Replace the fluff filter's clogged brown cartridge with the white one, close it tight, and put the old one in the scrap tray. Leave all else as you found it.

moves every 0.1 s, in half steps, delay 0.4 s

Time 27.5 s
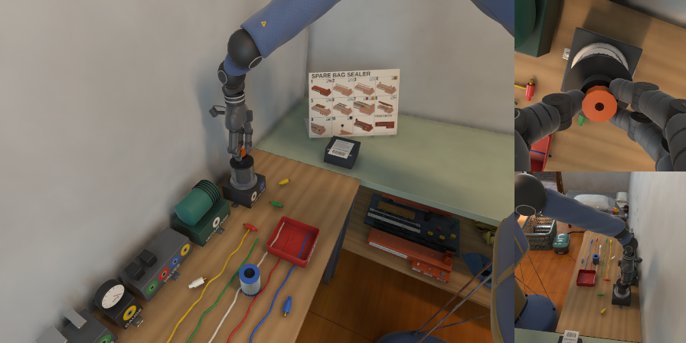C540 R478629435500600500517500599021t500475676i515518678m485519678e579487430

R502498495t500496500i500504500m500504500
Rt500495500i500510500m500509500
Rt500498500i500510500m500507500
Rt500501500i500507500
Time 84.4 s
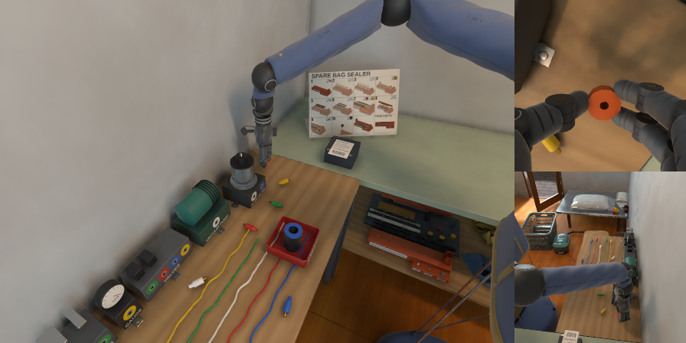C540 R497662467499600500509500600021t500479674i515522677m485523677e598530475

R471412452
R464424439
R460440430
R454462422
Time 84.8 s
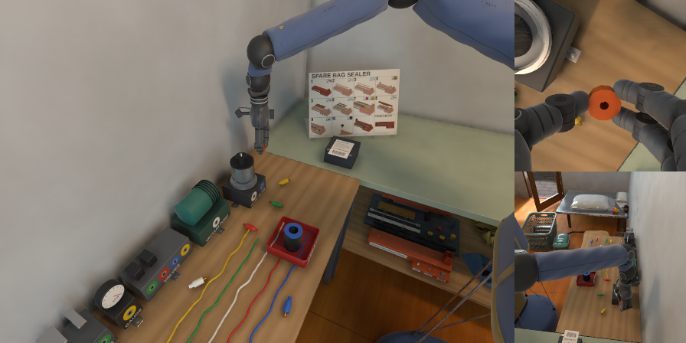C540 R494641461499600500509500600021t500479674i515522677m485523677e598519471

R454480422
R460494432e451502456
R473498451
R486498473
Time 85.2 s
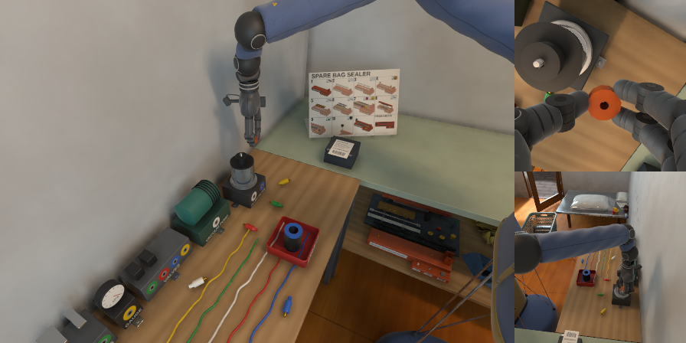C540 R486625449500600500509500600021t500479674i515522677m485523677e592511463

R498498490
hold
R501498497
R500500496
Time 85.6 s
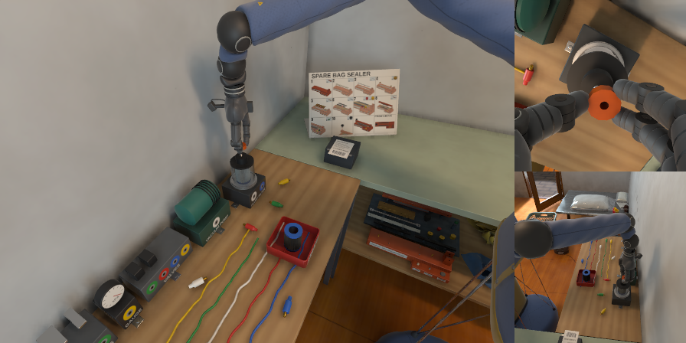C540 R478623435500600500509500600021t500479674i515522677m485523677e583510454

R500506496
R502514499
R504516498
R504512498
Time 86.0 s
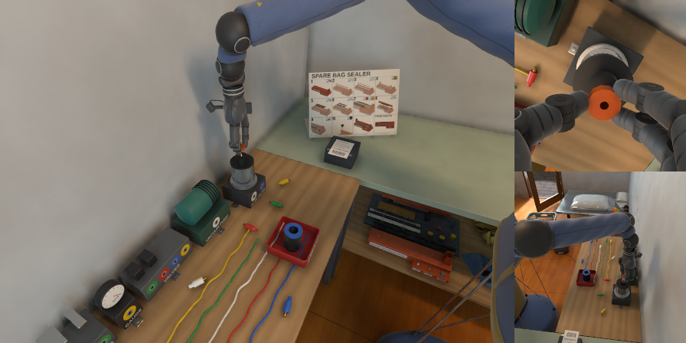C540 R477623434500600500509500600021t500479674i515522677m485523677e583510453

R501508497
R500508496
R500506496
hold
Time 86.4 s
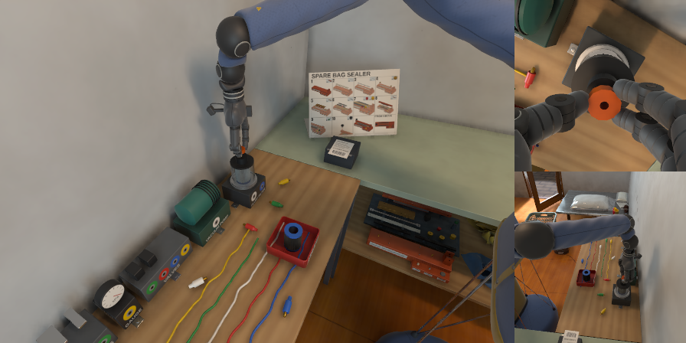C540 R477626434500600500509500600021t500479674i515522677m485523677e582511454

hold
R497502499500544500500
R496502500500588500500
R494502502500604500500
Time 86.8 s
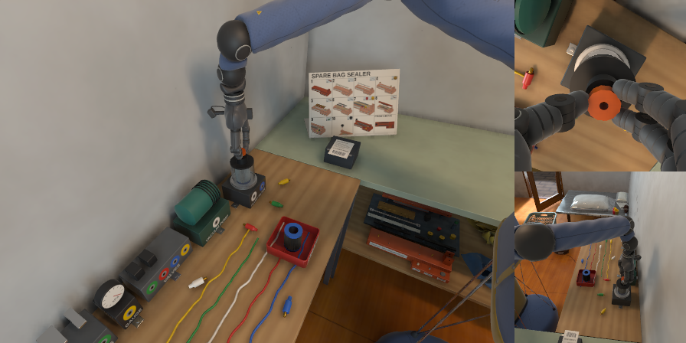C540 R478627434500600500509500600020t500479674i515521676m485523676e582512454

R494502502500604500500
R495502504500602500500
R496502506501602502500
R496502506501600502500e498532512
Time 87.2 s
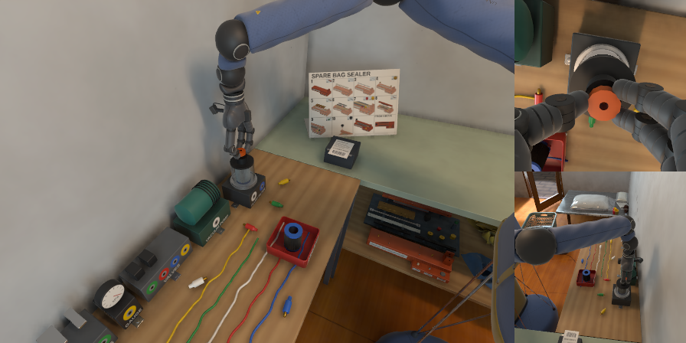C540 R477628435500600500549500587020t500479674i515521676m485523676e582516455

R497502508500600500500
R497502508500600500500
R499502507501600502500t500513496m500486497
R501502508503600501500e499526509
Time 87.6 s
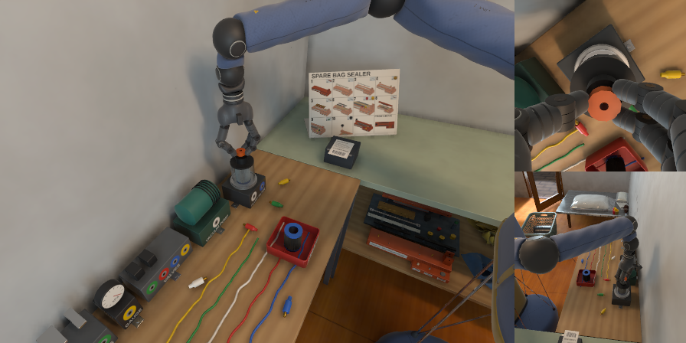C540 R477628435500600500596500530020t500479674i515521676m485523676e581523458

R503502507503598501500e498518505
R505502507503596501500e502510506
R505502507501596502500e502506506
R507504506500596500500e502506504
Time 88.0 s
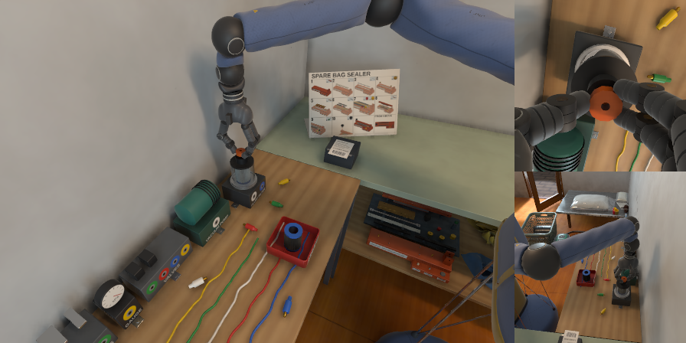C540 R477628436500600499590499457020t500480674i515522677m485524677e581529461

R506504504502596499500i500487495m500484495e501506502
R507504501502598499500e498504501
R507504501502598499500
R506504500502596499500e499508503
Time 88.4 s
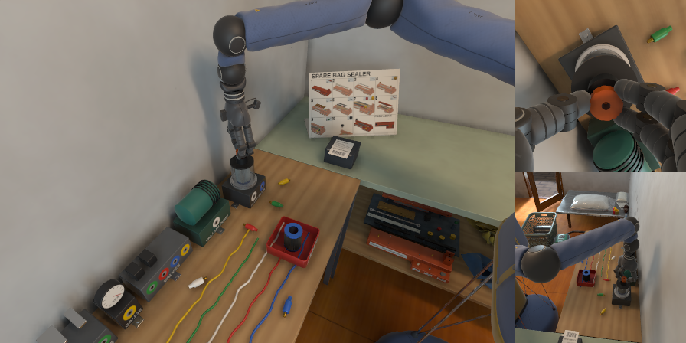C540 R478628437500600499540499408020t500481674i515523677m485525677e582530462

R506504500502596499500e497502499
R506504498502596499500e497504499
R505504496502594499500e495508498
R505504496502596499500e495508498
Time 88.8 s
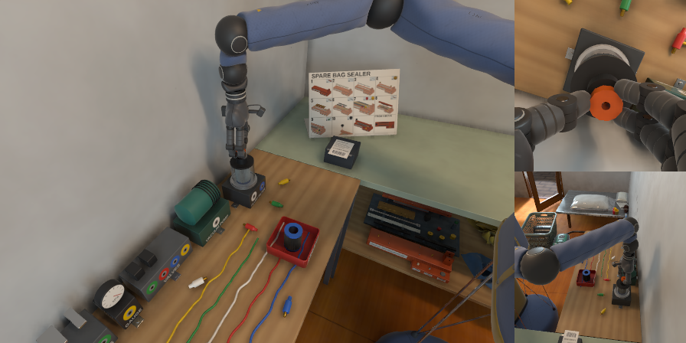C540 R479628436500600499470499405020t500480675i515523677m485524677e583531463

R502504495501598497500e494508496
R502504495499598498500e492510497
R502504495500596500500e492508497
R501504493502594499500i500488497m500487496e491508495
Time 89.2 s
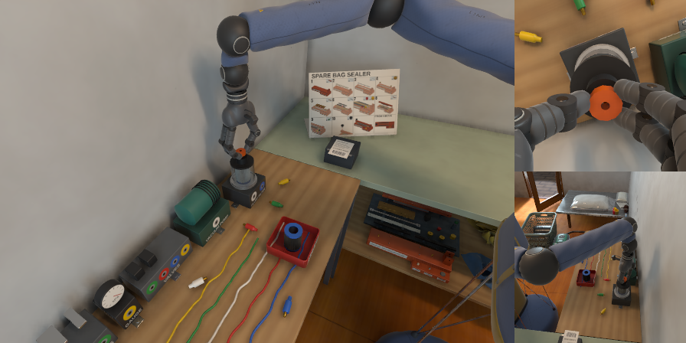C540 R479628436499600499415499447020t500480675i515522676m485524677e584530464

R500504494499596498500e491508495
R498504494499596498500t500511496i500490498m500488497e491506493
R498504494500570500500t500505498i500496499m500495499e491504493
R500504496500538500500t500500499i500501500m500501500e493498494
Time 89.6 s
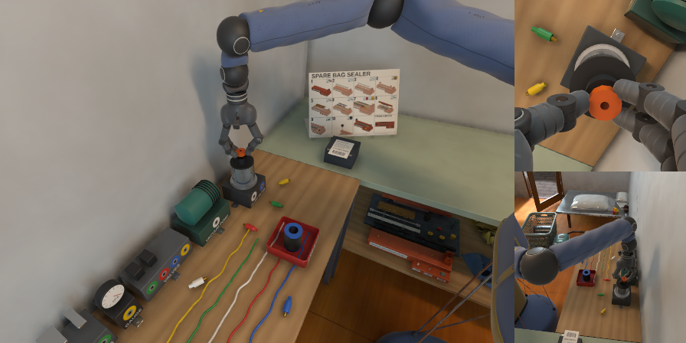C540 R479628435499600500401499516020t500480675i515522676m485523677e583531463

R500504496500514500500t500499500i500503500m500502500
Rt500498500i500504500m500503500
Rt500498500m500503500
Rt500498500i500503500
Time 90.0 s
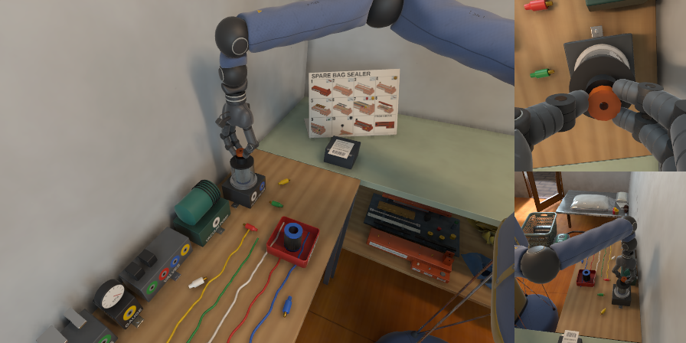C540 R478628434499600500426500567021t500478675i515521677m485523677e582530462

R503496497500498500500i500500499
R503496497500468500500t500497500i500500499e498478490
R502496499500428500500t500496501i500501501m500500501
R502496499500406500500
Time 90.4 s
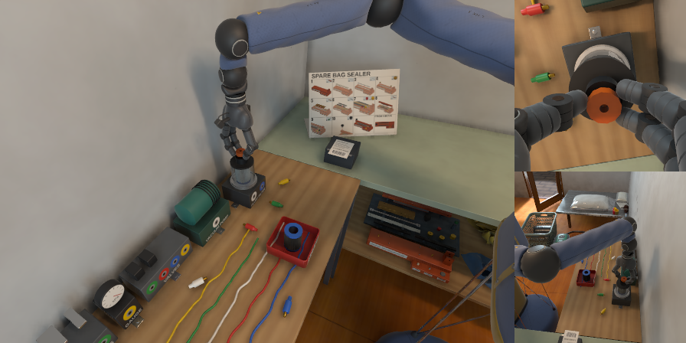C540 R478629434500600500429500570027t500476675i515525677m485527677e582530462

R502498499500402500500m500500501e497478488
R500498500500402500500i500501500
R501496502500404500500t500498500i500501500m500501500
R500496500500402500500e496476484
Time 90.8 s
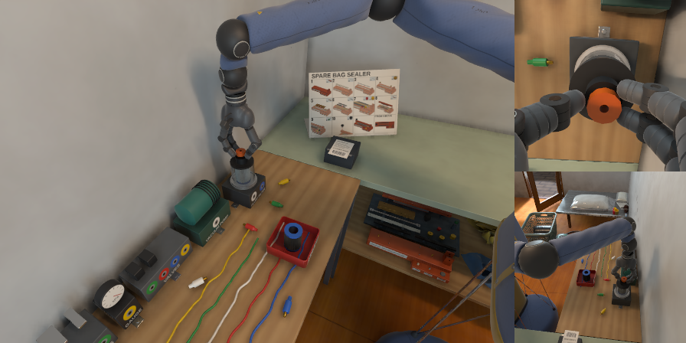C540 R479629434500600500409500541031t500473675i515526677m485528677e583525461

R500498500500402500500t500498501i500501501m500501500
R501498497500402500500i500501501e494472481
R499498498500402500500
R499496498500398500500
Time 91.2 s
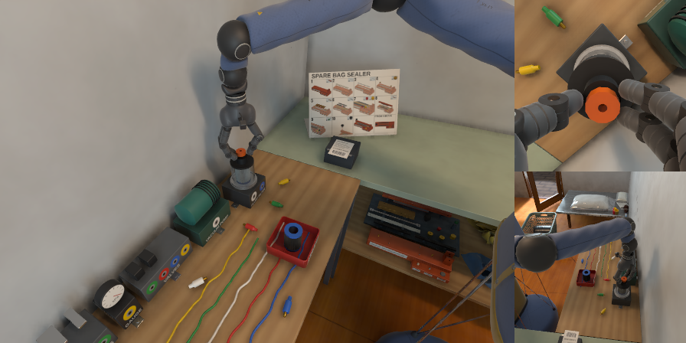C540 R479629435500600500405500469034t500471676i515528677m485528678e583520459

R499496498500400500500e494472476
R500498500501398502500
R499496498500398500500e493470473
R499496498500398500500
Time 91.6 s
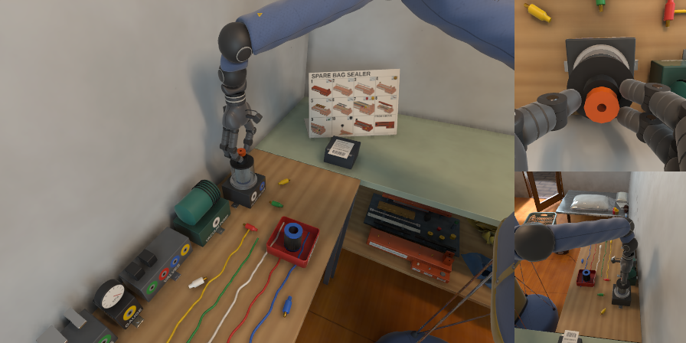C540 R478629435500600500452500412036t500469677i515529678m485529678e582512455

R498496496500398500500e490468467
R498498496500394500500
R498496496500394500500
R500496496498392501500e491468463
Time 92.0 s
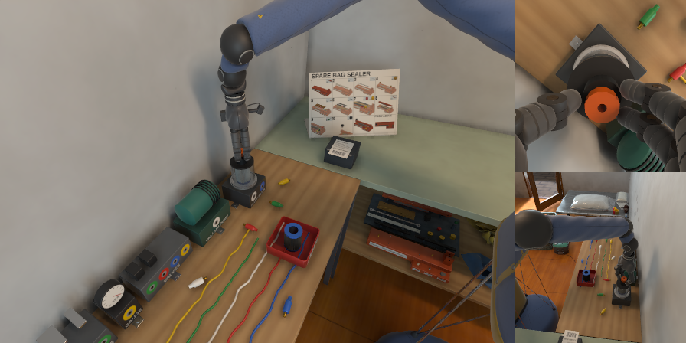C540 R478629436500600500527500404036t500469677i515529678m485529678e582505449

R501498497498394501500
R501496497501392502500
R502498495501398502500
R500496496500402500500
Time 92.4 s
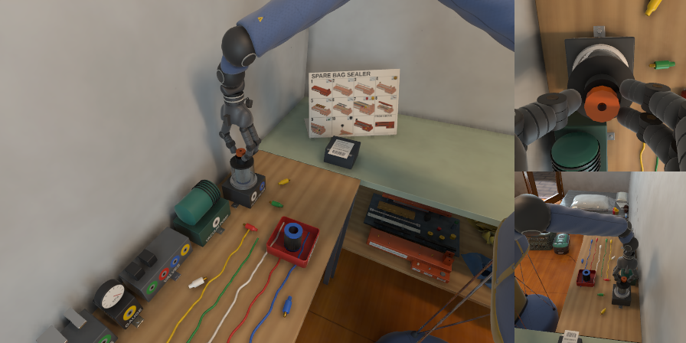C540 R477629435501600500588499452036t500469677i515529678m485529678e581497442

R501496497500406500500e491492480
R501496497498408501500e496502495
R504498498498408501500e497508503
R503498497500408500500e497508503
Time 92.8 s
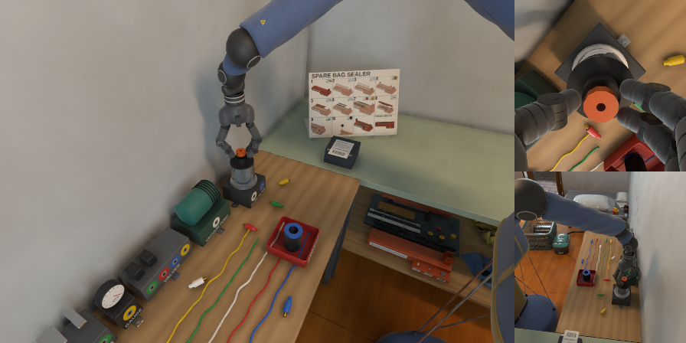C540 R478629435500600500596500529036t500469677i515529678m485529678e580489433

R502498495500406500500t500503500i500497500m500498500e495508504
R503498497500408500500t500505500i500494500m500496500e495508504
R503498497500408500500t500505500m500496500e497508503
R503498497500426500500t500505500i500494500m500496500e496508502
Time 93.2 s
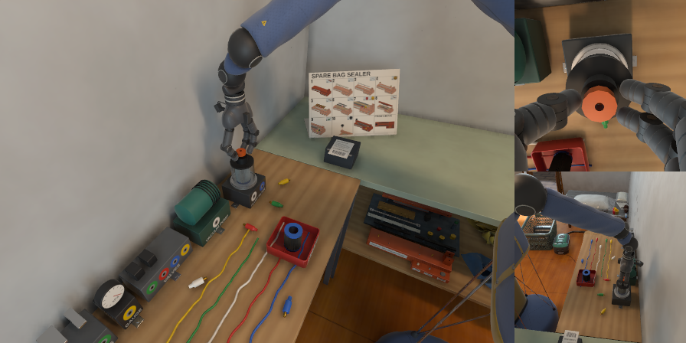C540 R478629435500600500547500589036t500469677i515529678m485529678e579487430

R502496499500458500500t500506500i500494500m500496500
R502496499500482500500t500501500i500494500m500496501
Rt500500499i500500499m500496500
R501498497m500495500
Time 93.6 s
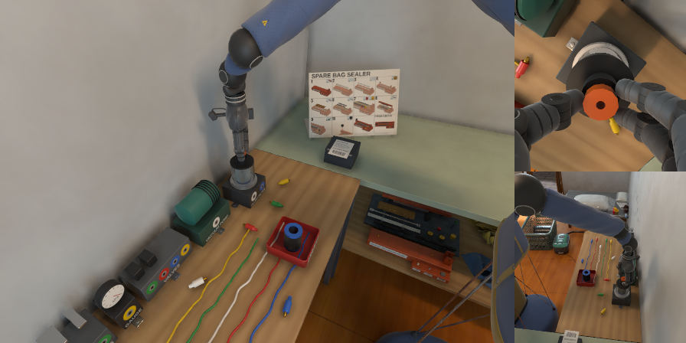C540 R478629435500600500488500599028t500474677i515524678m485525678e580487431

Rm500494500
hold
R500496496500524500500t500503499i500498499m500499499e498526527
R498496496500568500500t500509497i500494498m500495497
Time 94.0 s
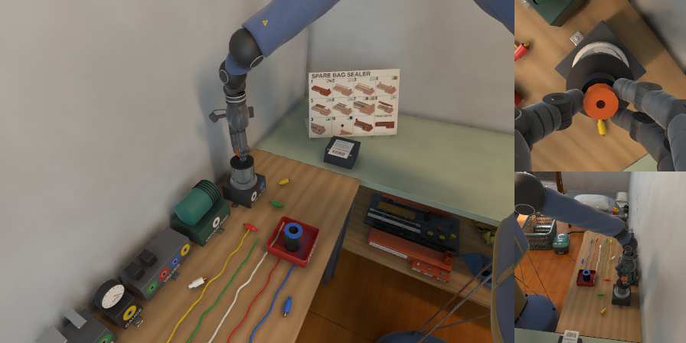C540 R478629435500600500475500597025t500473677i515522679m485521678e580486430

R499498498500598500500t500512496i500491497m500491496
R497498499502608499500
R497498499502608499500t500513496i500492498m500490497
R496498500502610499500t500515495i500491497m500489496
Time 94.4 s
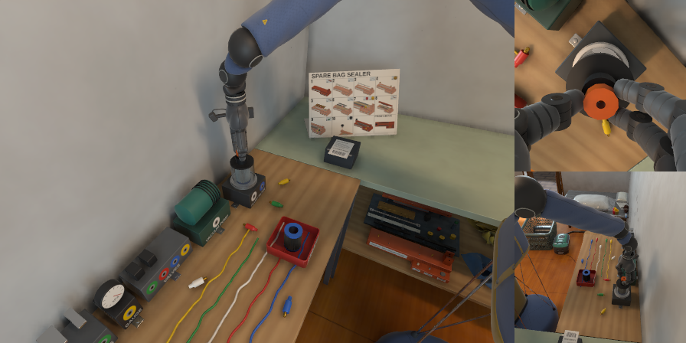C540 R478629435500600500489500599024t500474676i515522678m485519679e580488433

R496498500500610500500m500488496
R496498502501606502500m500487495
R497498503503604501500
R497498503502604499500e496540521
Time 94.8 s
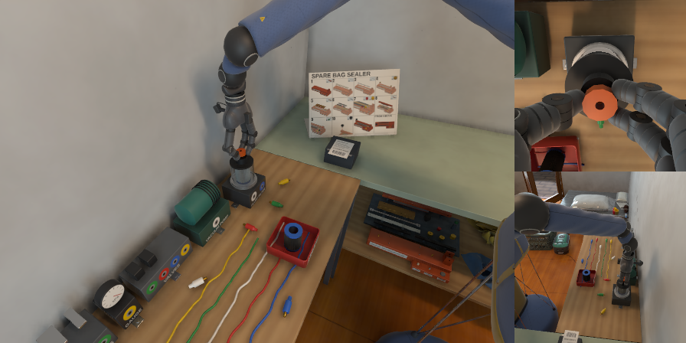C540 R478629435500600500564500577022t500475676i515520677m485519678e581496442

R497498503500604500500
R499498503501604502500
R500498504503604501500
R502498504502602499500e495536513
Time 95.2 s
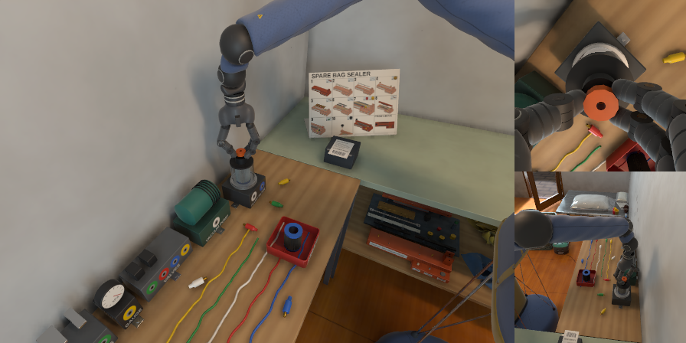C540 R478629435500600500600500508021t500476676i515520677m485520678e582505449

R502498504502600499500
R502498504503600501500
R503498503503600501500
R503498503502600499500i500489496m500484494e496532510
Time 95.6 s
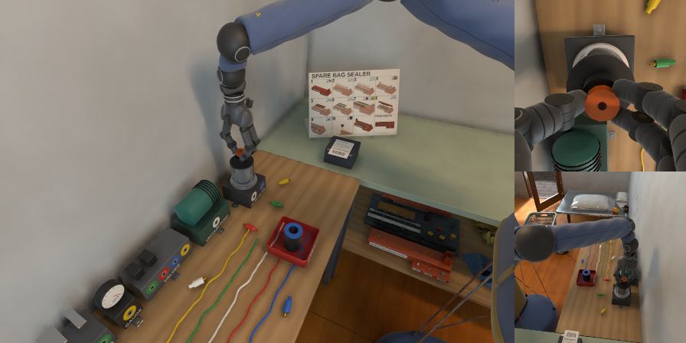C540 R477629435500600499576499436021t500477676i515521677m485520678e582513455

R503498501502598499500
R503498501502600499500
R504498498502600499500
R504496498502600499500e493526503
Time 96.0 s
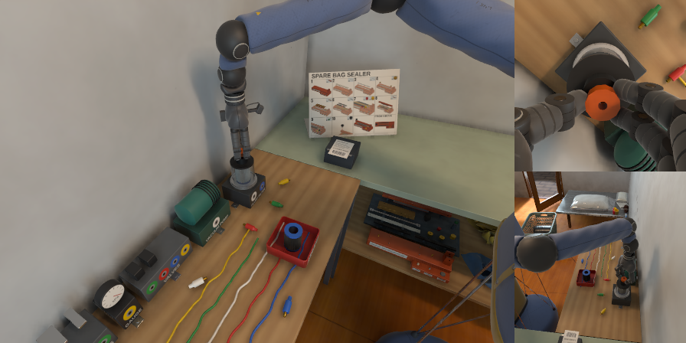C540 R478629436500600499513499401021t500477676i515522677m485521679e583521459

R502498499502600499500
R501498497502598499500
R501496497501596497500e490520498
R501496497501596497500e488508492
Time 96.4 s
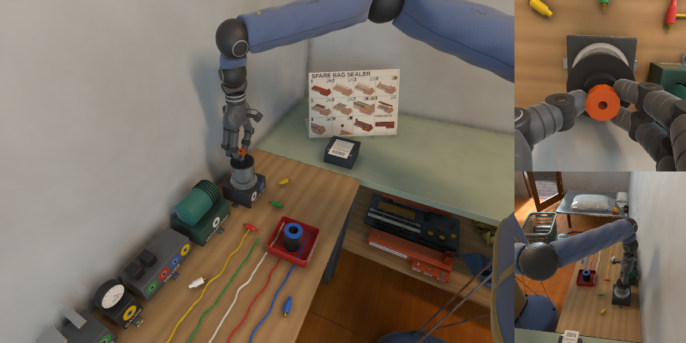C540 R478629436500600499441499419021t500477676i515522677m485521679e583527462

R500498496502594499500e491504493
R500498496502594499500t500512496i500489497m500486495e491504493
R500496496500574500500t500506498i500495499m500494498e493500494
R499496498499540498500t500501500i500501500m500501500e492494491
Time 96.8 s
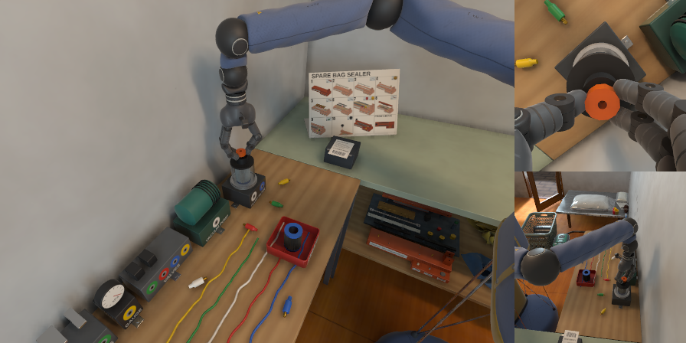C540 R478629436500600499402499479021t500477676i515522677m485520678e583531463

R499498498499518498500t500499500i500502500m500502500
Rt500498500i500504500m500504500
Rt500497499i500505500m500505500
Rt500495500i500506500m500508500
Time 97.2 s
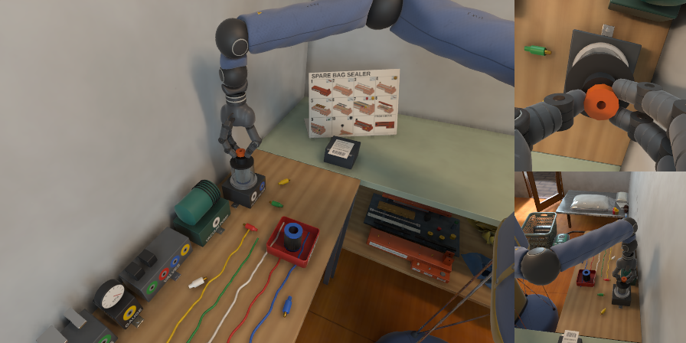C540 R478629436499600500407500538022t500476676i515521677m485519678e583531463

Rt500495500
R500496496501496502500t500498501e496494495
R500496496501466502500e498476490
R501496497500426500500
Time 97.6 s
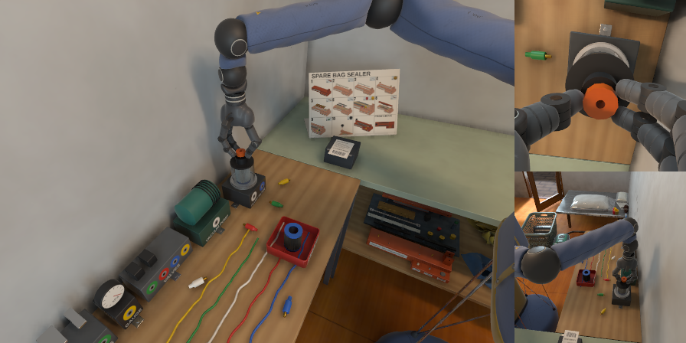C540 R478629436500600499409500542029t500472676i515525678m485524678e582530462

R503496497500406500500e496474486
R502498499500404500500
R500496500500402500500
R500496500500400500500i500500501e496476484
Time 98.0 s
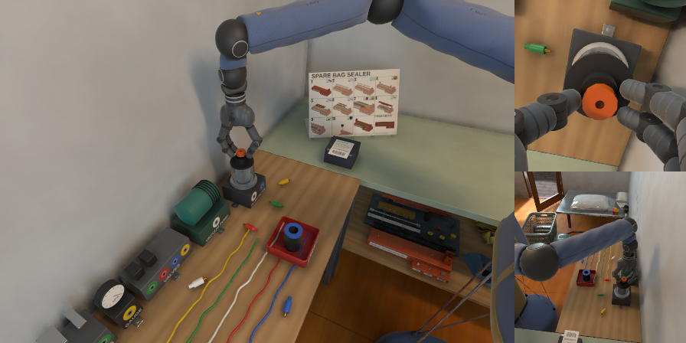C540 R478629436500600500403500524036t500469677i515529678m485529678e583527462

R500496500500402500500
R501496497500402500500
R499498498500402500500e494472481
R499498498500400500500
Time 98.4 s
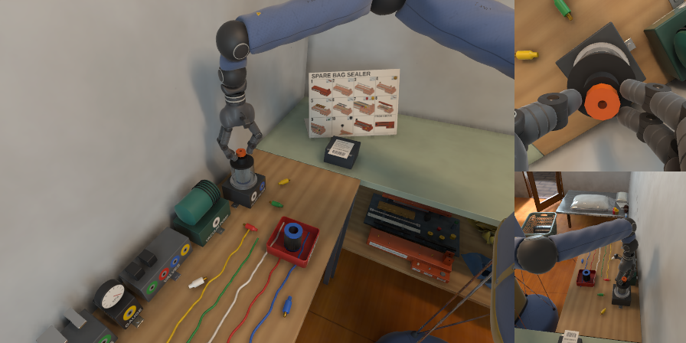C540 R478629436500600499412500453036t500470677i515529678m485529678e583522459

R499496498501396502500
R498496496500396500500e494470474
R498496496500396500500
R498496494500396500500
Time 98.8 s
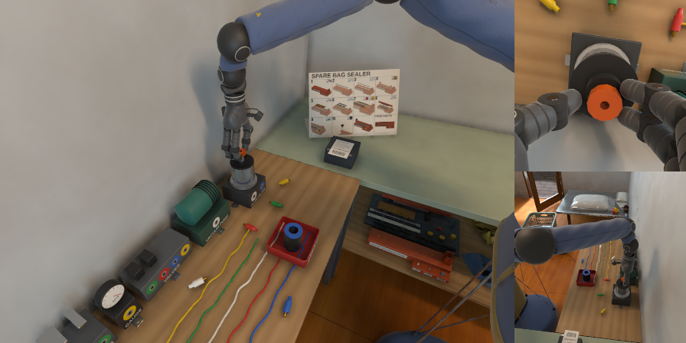C540 R478629436501600500467500406036t500470677i515529678m485529678e582515455

R500498496498398501500e492470471
R500496496498396501500
R500496496501392502500
R500498496501392502500
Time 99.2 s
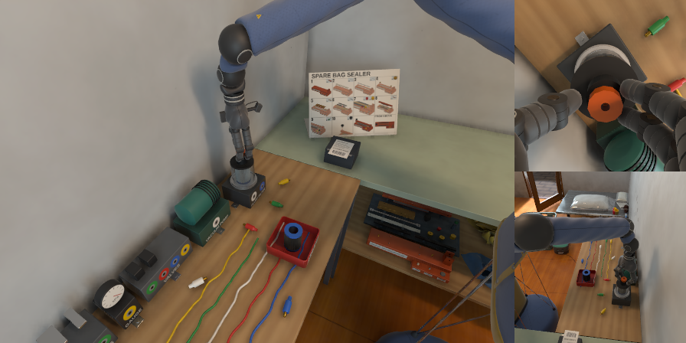C540 R477629436501600500544500410036t500470677i515529678m485529678e582507450

R500496496500394500500e490468461
R502496495500394500500
R502496495500392500500
R503498497500396500500
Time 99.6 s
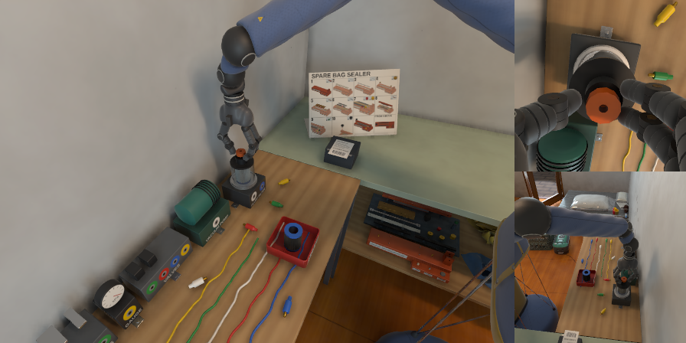C540 R477629436500600500595500469036t500470677i515529678m485529678e581499444

R501496497498402501500
R503496497498406501500e494494485
R503496497500406500500e497504499
R503498497500408500500t500506500i500494500m500494500e496510506
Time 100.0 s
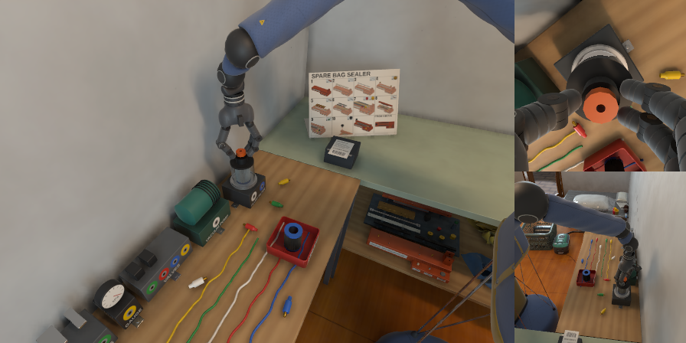C540 R477629435500600500588499548036t500470677i515529678m485529678e580491435

R503498497500406500500e497508503
R503498497500408500500t500506500i500494500e497508503
R503498497500432500500t500501500i500494500m500494500
R504498498500466500500t500500499i500494500m500495500e494508502
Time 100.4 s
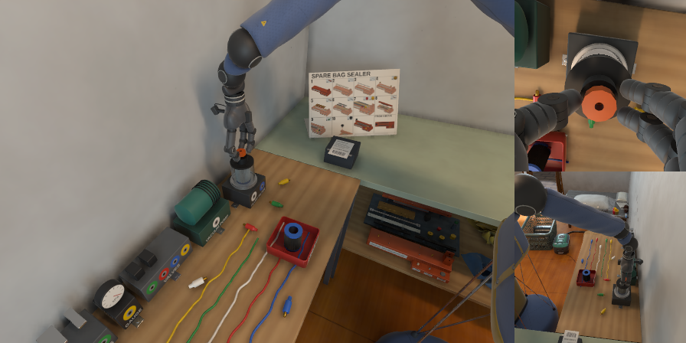C540 R478629435500600500535500594036t500470677i515529678m485529678e579487430

R502498499500488500500i500494500m500494500
Rt500505498i500498499m500498499
Rt500512497i500495498m500495498
Rt500518494i500491496m500492496
